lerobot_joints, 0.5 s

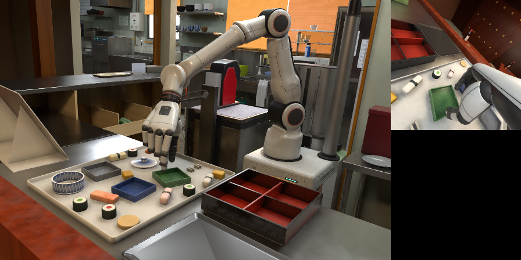R joints 32 11 113 33 52 -103, 569 -166 1002, 0 1 -100, 90 44 1, 37, tips 22 26 177, 22 106 178, 9 62 106, -14 57 94, -30 55 85. Torso joints 531. Base. Camera 1295 524 1407, -75 -60 -28, -64 77 5
{"j1.pos": 31.8, "j2.pos": 11.1, "j3.pos": 113.1, "j4.pos": 33.4, "j5.pos": 52.4, "j6.pos": -102.8, "grip.pos": 27, "thumb_x.pos": 21.5, "thumb_y.pos": 26.1, "thumb_z.pos": 176.8, "index_x.pos": 21.6, "index_y.pos": 106.5, "index_z.pos": 178.1, "middle_x.pos": 8.9, "middle_y.pos": 61.8, "middle_z.pos": 105.5, "ring_x.pos": -14.1, "ring_y.pos": 57.2, "ring_z.pos": 93.9, "little_x.pos": -30.3, "little_y.pos": 55.2, "little_z.pos": 84.7, "t1.pos": 531.3, "forward.pos": 0.0, "left.pos": 0.0, "turn_left.pos": 0.0}

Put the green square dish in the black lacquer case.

{"j1.pos": 31.1, "j2.pos": 11.1, "j3.pos": 114.8, "j4.pos": 35.1, "j5.pos": 50.7, "j6.pos": -103.8, "grip.pos": 27, "thumb_x.pos": 21.6, "thumb_y.pos": 26.0, "thumb_z.pos": 176.8, "index_x.pos": 21.4, "index_y.pos": 106.7, "index_z.pos": 178.1, "middle_x.pos": 8.9, "middle_y.pos": 61.8, "middle_z.pos": 106.2, "ring_x.pos": -14.2, "ring_y.pos": 57.3, "ring_z.pos": 94.6, "little_x.pos": -29.5, "little_y.pos": 55.3, "little_z.pos": 84.7, "t1.pos": 531.2, "forward.pos": 0.0, "left.pos": 0.0, "turn_left.pos": 0.0}
